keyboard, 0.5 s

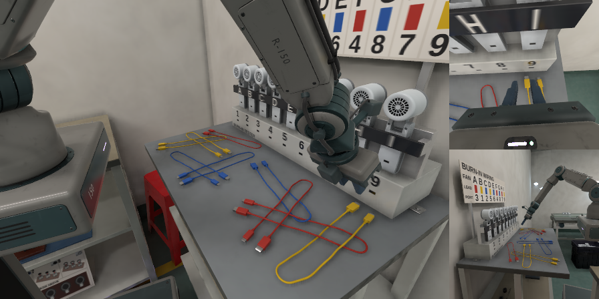R 245 300 387, 49 83 29, 51 0 -86, 26. Camera 1173, -3 46 88, 100 7 0

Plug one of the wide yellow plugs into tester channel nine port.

> d6 f11 s2
